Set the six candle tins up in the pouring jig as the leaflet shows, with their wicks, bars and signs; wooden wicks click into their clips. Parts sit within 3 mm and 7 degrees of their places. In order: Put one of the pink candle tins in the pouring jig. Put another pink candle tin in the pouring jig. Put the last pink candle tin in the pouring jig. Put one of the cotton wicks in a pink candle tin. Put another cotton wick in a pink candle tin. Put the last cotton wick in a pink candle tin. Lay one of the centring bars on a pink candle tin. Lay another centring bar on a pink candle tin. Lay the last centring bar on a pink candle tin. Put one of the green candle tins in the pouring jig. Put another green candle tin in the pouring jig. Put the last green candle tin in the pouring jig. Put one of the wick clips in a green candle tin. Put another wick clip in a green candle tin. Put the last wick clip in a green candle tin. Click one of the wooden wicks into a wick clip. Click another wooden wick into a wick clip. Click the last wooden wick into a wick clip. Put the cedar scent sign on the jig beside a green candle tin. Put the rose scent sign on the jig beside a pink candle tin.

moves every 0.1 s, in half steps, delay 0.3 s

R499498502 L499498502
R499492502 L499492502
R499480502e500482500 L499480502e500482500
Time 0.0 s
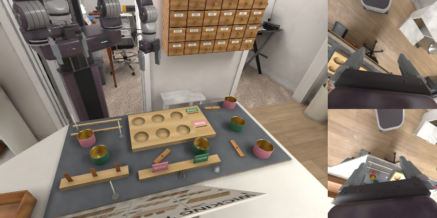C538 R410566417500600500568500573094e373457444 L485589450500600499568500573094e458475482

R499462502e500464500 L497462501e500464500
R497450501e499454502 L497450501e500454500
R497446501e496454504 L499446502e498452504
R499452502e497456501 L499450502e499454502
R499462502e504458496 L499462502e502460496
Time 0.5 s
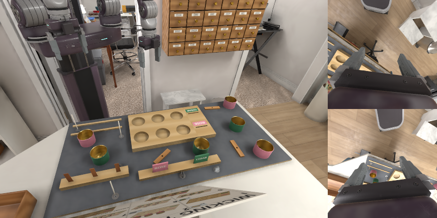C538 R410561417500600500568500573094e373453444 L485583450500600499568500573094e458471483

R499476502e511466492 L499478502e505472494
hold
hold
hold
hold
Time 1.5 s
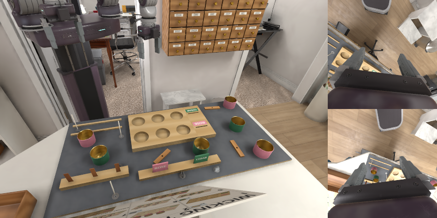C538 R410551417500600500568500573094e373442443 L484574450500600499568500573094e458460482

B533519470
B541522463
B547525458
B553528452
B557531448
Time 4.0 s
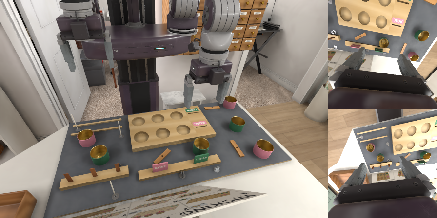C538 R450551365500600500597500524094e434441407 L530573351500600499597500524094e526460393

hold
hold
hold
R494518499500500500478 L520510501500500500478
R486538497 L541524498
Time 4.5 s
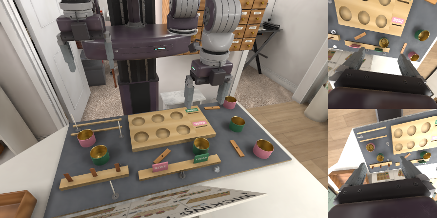C538 R450551364500600500597500524094e434442407 L531574351500600499597500524094e526460393

R477562497 L566538498
R471578496 L582548497
R464590495 L592554495
R462594494 L597558495
R462594494 L598558498
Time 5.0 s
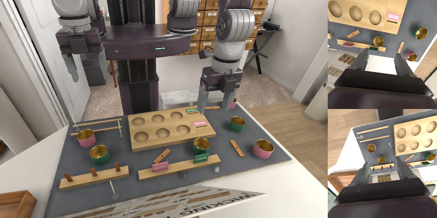C538 R447561363500600501597500524072e435444400 L541580351500600500597500524072e531464390

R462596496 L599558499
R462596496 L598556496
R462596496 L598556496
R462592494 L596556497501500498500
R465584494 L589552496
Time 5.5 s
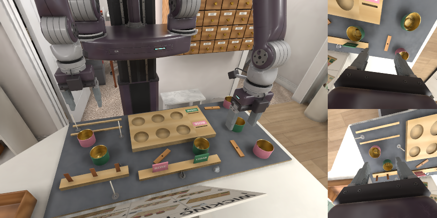C538 R437586361500600501597500524072e435459377 L566595349499600500597501524072e548478384

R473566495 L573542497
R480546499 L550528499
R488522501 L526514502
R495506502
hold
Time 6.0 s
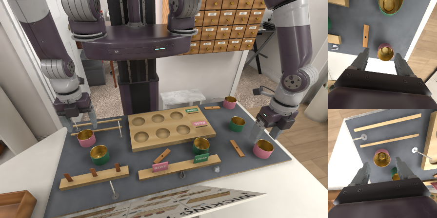C538 R429608359500600501597500524072e428479361 L588608348499600501597501524072e563495383

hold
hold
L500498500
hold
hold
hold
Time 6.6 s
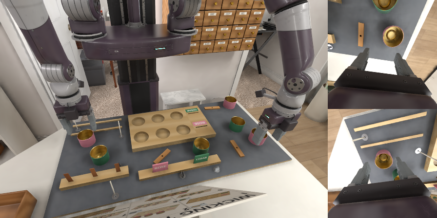C538 R428609359500600500597500524072e427483359 L590610348500600500597500524072e565498383

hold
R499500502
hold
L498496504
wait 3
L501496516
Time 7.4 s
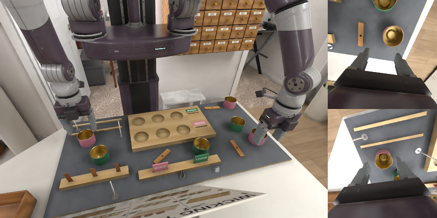C538 R428610359500600500597500524072e427483359 L591609348500600500597500524072e565498384

L503496530
L505496547
L508496556
L508498551
L505500538500500500500
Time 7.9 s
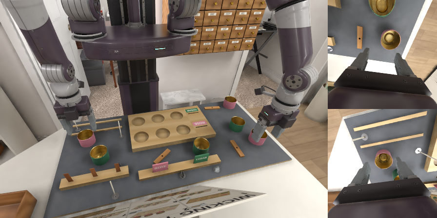C538 R428610359500600500597500524072e427483359 L591609352500600500597500524072e565496385

L501498521
hold
hold
hold
hold
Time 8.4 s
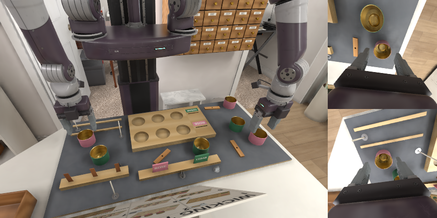C538 R428610359500600500597500524072e427483359 L593609361500600500597500524072e568492389

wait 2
R503510499 L499512502
R505524498498500499500 L502526501
R505534498 L502538501
R502538501 L500540500
R499532502 L498534504
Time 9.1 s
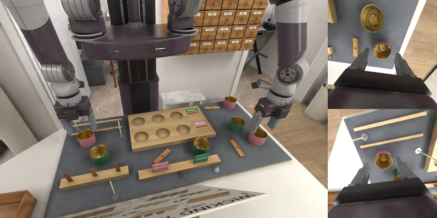C538 R429610359500600500597500524072e428483359 L593610361500600500597500524072e568493389

R498522504 L498522504
R499512502 L499510502
hold
hold
R497498501500500500460 L499498502500500500460
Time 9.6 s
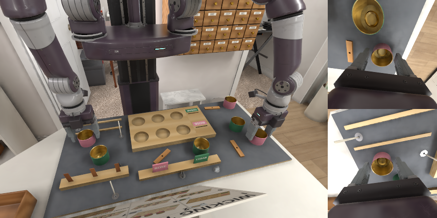C538 R429619359500600500597500524072e428492356 L593619361500600500597500524072e570501388

R497498501500500500460 L499498502500500500460
R499498502500500500460 L497498501500500500460
R499498502500500500490 L497498501500500500490
R499498502500500500490 L499496502500500500490
R499498502500500500490 L499496502498500499490
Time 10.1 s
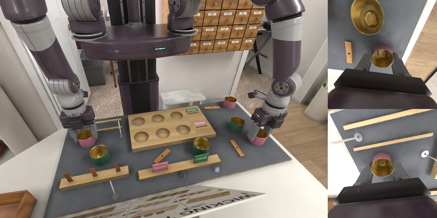C538 R429620359500600500597500524055e428493355 L593620361500600500597500524054e570502388

hold
hold
hold
hold
hold
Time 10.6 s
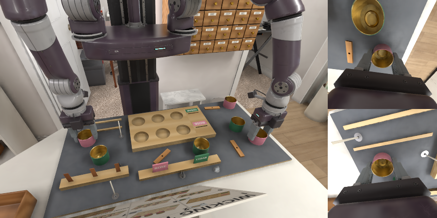C538 R429619359500600500597500524055e428493355 L593620361500600500597500524054e570501388

hold
hold
R496498503
hold
L499498502
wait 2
L496478503
L489456504
L472436506
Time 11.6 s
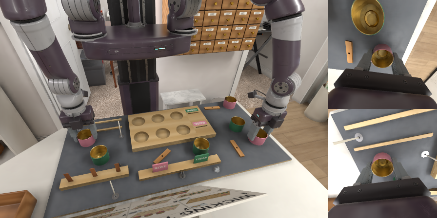C538 R429619359500600500597500524055e428493355 L593620361500600500597500524054e570502388

L455430509
L441440510
L431458512
L416480516
L403492518
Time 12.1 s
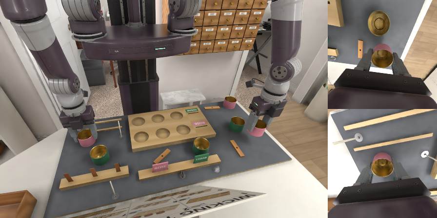C538 R429619359500600500597500524055e428493355 L586607362501600499597499524054e566490389

L394504518
L393510520
L392514519
L394516518
L394518518
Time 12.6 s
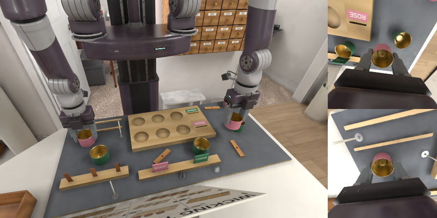C538 R429619359500600500597500524055e428493355 L566603365501600500597499524054e553481387

L394518518
L399518518
L408516518
L426514514
R501498503 L448510510
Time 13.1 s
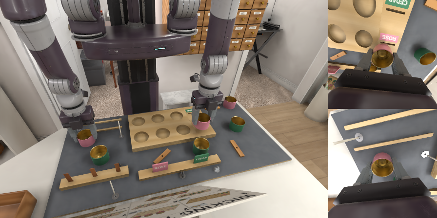C538 R429619359500600500597500524055e428493355 L535608369500600499597500524054e535482382

L471506503
Le491500482
Le499498479
Le500498478
hold
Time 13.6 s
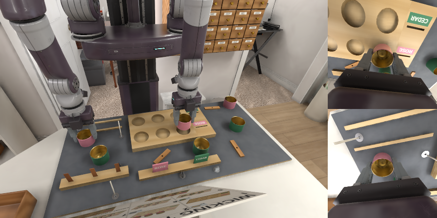C538 R429619359500600500597500524055e428493356 L521611372500600500597500524054e521484379

hold
L501500503
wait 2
Le499500475
Le499500475
Le499500475
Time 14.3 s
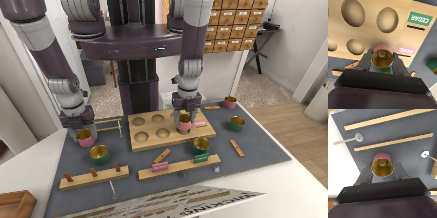C538 R429619359500600500597500524055e428493355 L521612372500600500597500524054e521485380

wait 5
L502508496
L500518491
L499520493
L499516497
L502516501
L501516503
Re499500502 L499510502e499512488
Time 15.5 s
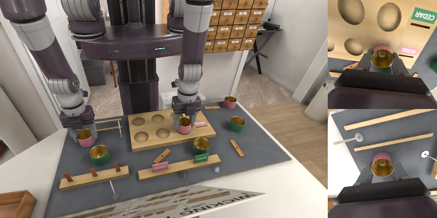C538 R429619359500600500597500524055e428493355 L521615370500600500597500524054e521488378

hold
hold
hold
L501500503500500500510
hold
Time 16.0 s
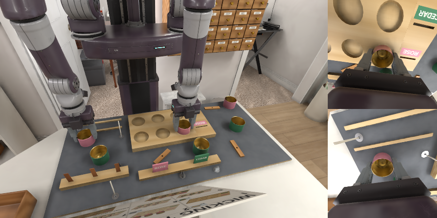C538 R429619359500600500597500524055e428492356 L521618370500600500597500524054e521491376

hold
hold
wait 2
R504480502 L502476501
R508458502 L502452501
R526438502 L509444509e506450537
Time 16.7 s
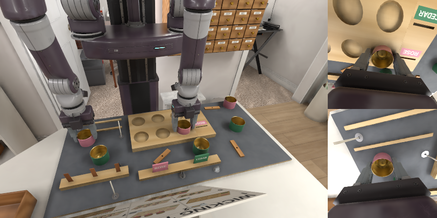C538 R429619359500600500597500524055e428492356 L521618370500600500597500524064e521491376

R545428505 L520450519500500500508e516456544
R562422507e555426537 L544464538e535470549
R570422504e556428535 L566480551e553482545
R570430504e551436541 L580494563e569494542
R570440504e546448546 L588500569e578498546
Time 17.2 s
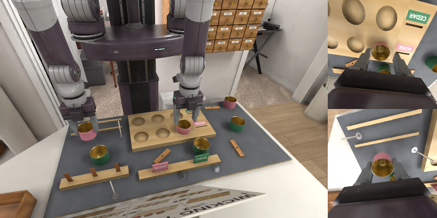C538 R434608359500600500597500524055e433481361 L523608371500600499597500524072e522482383

R576460505e552468540 L592502571e580504559
R585480505e559486530 L592502571
R589496505 L593502569
R587506506 L593504569
R574526504 L594504570
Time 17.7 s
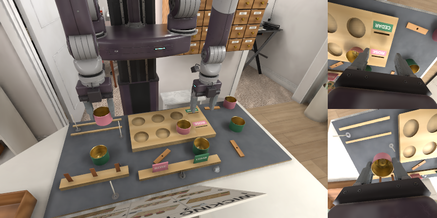C538 R452592360500600500597500524055e447466372 L543606387499600499597501524072e541479394

R559546503 L594504568
R550564503 L592504567
R544572502 L585506563
R534564504 L569504553
R522546505 L550502539
